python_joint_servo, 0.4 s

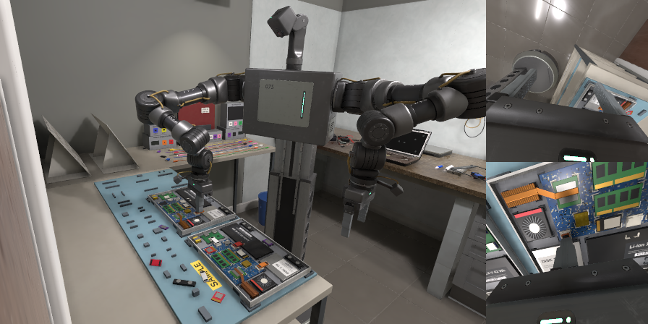R joints 79 31 -113 119 -69 -22 22, 385 -214 45, 1 -1 -100, -43 -91 0, 0. L joints 106 51 -125 129 -66 -6 -122, 396 339 158, 0 0 -100, 97 -26 0, 110. Torso joints 822. Base. Camera 1182 364 570, -85 -42 -32, -46 89 5
right.servo_j([1.387, 0.540, -1.971, 2.083, -1.213, -0.382, 0.376])
right.gripper.move(0.000)
left.servo_j([1.843, 0.891, -2.180, 2.245, -1.151, -0.107, -2.124])
left.gripper.move(0.110)
torso.move(0.822)
base.move(0.000, 0.000, 0.000)

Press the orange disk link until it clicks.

right.servo_j([1.438, 0.549, -1.958, 2.142, -1.247, -0.340, 0.433])
right.gripper.move(0.040)
left.servo_j([1.845, 0.891, -2.180, 2.245, -1.152, -0.106, -2.124])
